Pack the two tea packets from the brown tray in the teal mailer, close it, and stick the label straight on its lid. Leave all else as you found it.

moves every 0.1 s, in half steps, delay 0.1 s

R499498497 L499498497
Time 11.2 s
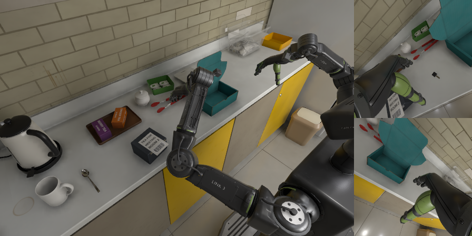C545 R604635452501600500439501579096t515488623i521606624m504606625r487607622l472604602e684625431 L504643417500600500560500420096t515512623i521394624m504394625r487393622l472396602e498637336

R499492497 L499492497
R499478497e497482501 L500478496e502482501
R500462496e499466502 L500462496e500466500
R500456496e502458501 L499456497e500458500
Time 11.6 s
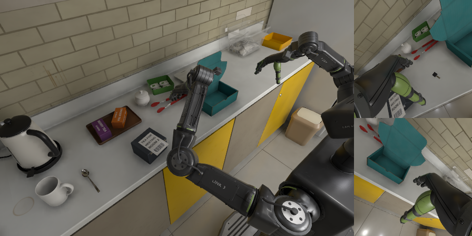C545 R604632452501600499439501579096t515488623i521606624m504606625r487607622l472604602e684624431 L504640417500600500560500420096t515512623i521394624m504394625r487393622l472396602e498635336

R500466496e503464499 L499466497e498466499
R499482497 L499484497
hold
hold
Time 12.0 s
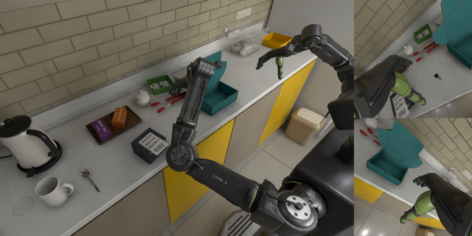C545 R604627452501600500439501579096t515488623i521606624m504606625r487607622l472604602e684617431 L504635417500600500560500420096t515512623i521394624m504394625r487393622l472396602e498628336

hold
hold
L493498489500496500500t500497501i500503501m500504500r500504500l500502501
L483502478500490500500t500489501i500512501m500512500r500512500l500509505
L467506465500484500500t500488501m500512500r500512500l500508504
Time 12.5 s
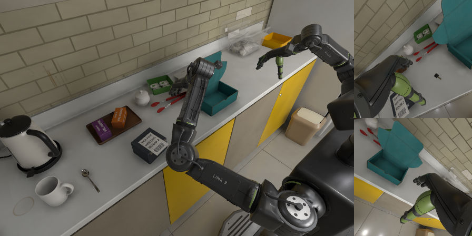C545 R604627452501600500439501579096t515488623i521606624m504606625r487607622l472604602e684617431 L504635416500600500561500421096t515512623i521395624m504395625r487394622l472396603e498629336

L454510452500478500500t500493501i500506500m500499500r500506500l500505502e478500459
L442512441500470500500t500489501i500504501m500502500r500505500l501504502e471494442
L437514433500466500500t500497500i500503500m500505500r500503500e471492435
L435514432500464500500t500488500i500507500m500505500e476488438
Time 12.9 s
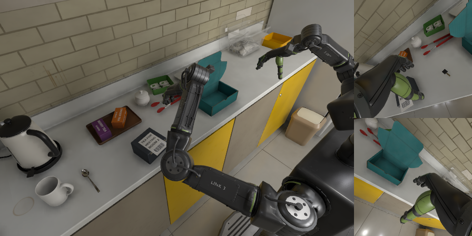C545 R604627452501600500439501579096t515488623i521606624m504606625r487607622l472604602e684617431 L495637407500600500573500432080t515499625i521406626m504402625r488405622l473407608e494629327

L437516433500464500500t501474498i500514500m500508500e480496442
L437516433500464500500t500496500i500501500m500503500e484494444
L438514436500464500500t500511499i500494499m500501500e487490446
L439514437500464500500m500498500
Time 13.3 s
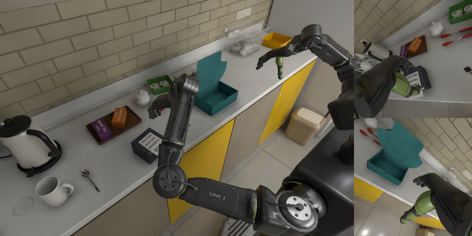C545 R604626452501600500439501579096t515488623i521606624m504606625r487607622l472604602e684617431 L481641393500600500589500454050t516479625i521417626m504411625r488408622l473407608e489627314

L441514438500462500500e493496457
L440514440500464500500t500504500i500499500e494494462
L441512438500464500500e495498460
L443514439500464500500
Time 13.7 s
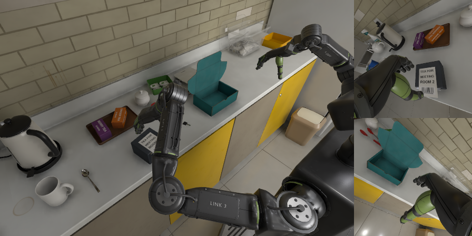C545 R604626452501600500439501579096t515488623i521606624m504606625r487607622l472604602e684617431 L467644380500600500598500479073t515497624i521408625m504409625r488408622l473407608e487626304

L442514441500464500500
L442514441500464500500
L443512439499464502500
L443512439499464502500
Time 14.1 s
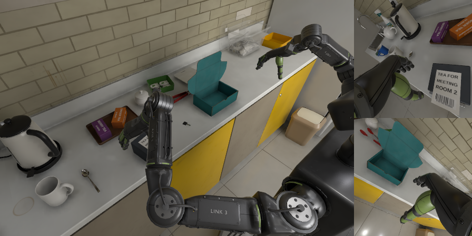C545 R604626452501600500439501579096t515488623i521606624m504606625r487607622l472604602e684617431 L455648368501600501600499506074t515498625i521409625m504409625r488408622l473407608e486628297

L441514438500464500500
L441514438500464500500
L440514437500462500500e500498488
L438514439499462502500
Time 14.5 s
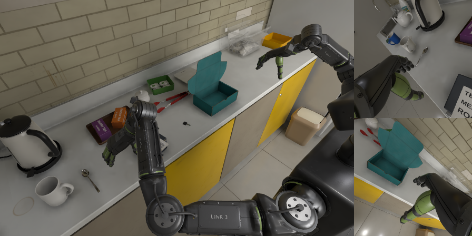C545 R604626452501600500439501579096t515488623i521606624m504606625r487607622l472604602e684617431 L442651355500600501595499533074t515498625i521409625m504409625r488408622l473407608e486629293

L438514436499464502500
L440516437500466500500
L439514434500464500500
L441512438499466502500
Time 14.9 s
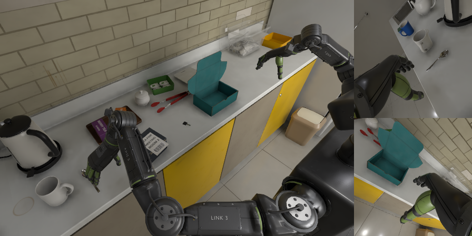C545 R604626452501600500439501579096t515488623i521606624m504606625r487607622l472604602e684617431 L428655341501600501582499557074t515498625i521409625m504409625r488408622l473407608e486629292

L447512444499470502500
L460508458499478502500
L475504472500486500500
L485502482500492500500
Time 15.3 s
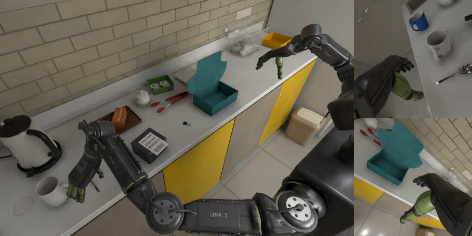C545 R603626452501600500439501579096t515488623i521606624m504606625r487607622l472604602e684617431 L416658330501600500568500574074t515498625i521409625m504409625r488408622l473407608e486629295

L491500488499494502500
L497498494
hold
hold
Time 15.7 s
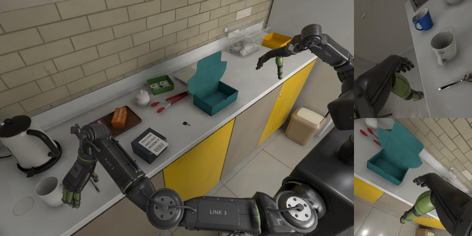C545 R604626452501600500439501579096t515488623i521606624m504606625r487607622l472604602e684617431 L413659327500600500564500577074t515498625i521409625m504409625r488408622l473407608e486629297

hold
hold
L504494498
hold
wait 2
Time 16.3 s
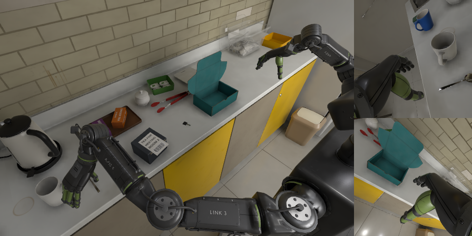C545 R604626452501600500439501579096t515488623i521606624m504606625r487607622l472604602e684617431 L414658327500600500564500577074t515498625i521409625m504409625r488408622l473407608e486629297

B503500498
B511499493
B522499486
L500500509500500500500 B533498478
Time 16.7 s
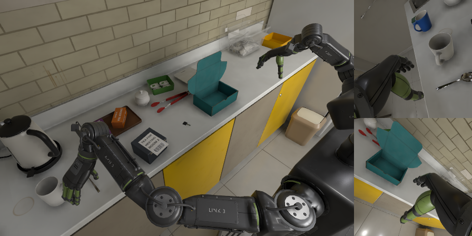C545 R604626453501600500440500580096t515488623i521606624m504606625r487607622l472604602e684617432 L413658331500600500565500576074t515498625i521409625m504409625r488408622l473407608e485629299

B543497472
B550496468
B554496466
B555496464
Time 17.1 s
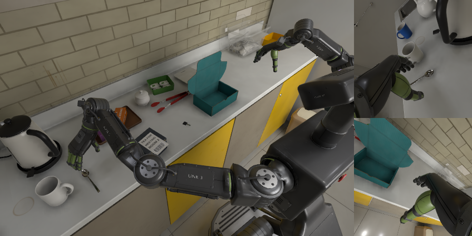C545 R605626471501600500447501585096t515488623i521606624m504606625r487607622l472604602e683617441 L404658366500600500571500570074t515498625i521409625m504409625r488408622l473407608e475629324

B552496465
B548496468
B541497474
B532498480
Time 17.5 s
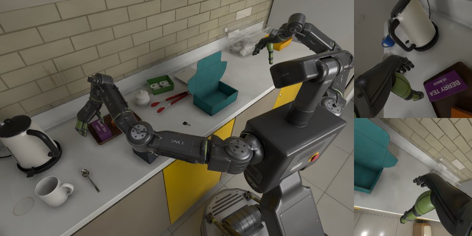C545 R608627490501600499456501590096t515488623i521606624m504606625r487607622l472604602e684617452 L397658405500600500578500563074t515498625i521409625m504409625r488408622l473407608e464629357

B520499487
B509500493
hold
hold
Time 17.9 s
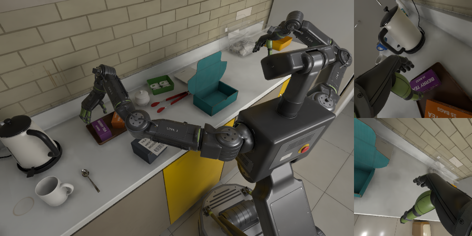C545 R610627496501600499459501591096t515488623i521606624m504606625r487607622l472604602e684617457 L396658419500600500580500560074t515498625i521409625m504409625r488408622l473407608e460629371

hold
hold
hold
hold
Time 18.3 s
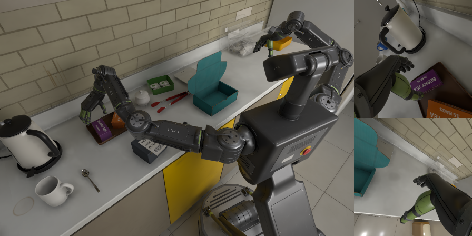C545 R610626496501600499459501591096t515488623i521606624m504606625r487607622l472604602e684617457 L397658418500600500580500560074t515498625i521409625m504409625r488408622l473407608e460629372

hold
hold
R503498497 L503516497
L502538499
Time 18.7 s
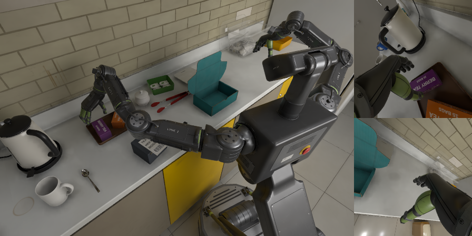C545 R610626496501600499459501591096t515488623i521606624m504606625r487607622l472604602e684617457 L396658418500600500580500560074t515498625i521409625m504409625r488408622l473407608e460629372

L502554499
L502558499
R501498498 L503556497
L503550497
